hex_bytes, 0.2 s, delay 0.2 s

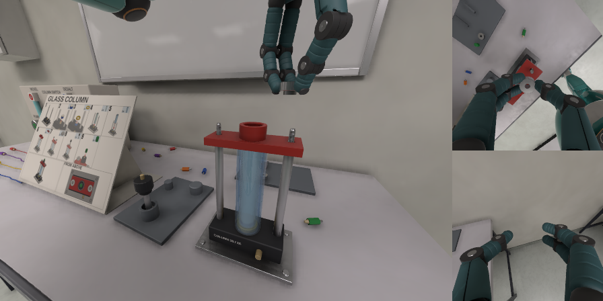R 552 -49 35, 50 53 69, 81 0 -58, 48, tips 0 -33 145, 12 32 146, -12 32 147. L 83 -12 214, 4 100 2, 25 1 -97, 16, tips 0 19 145, 12 -13 146, -12 -16 146. Base. Head 46 21. Camera 1058, 0 36 93, 100 0 0

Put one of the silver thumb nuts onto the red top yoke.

8008008008008008009E180080080080080080080080080081B8528E9800800800FD3800800800800800800800800800800800800800800
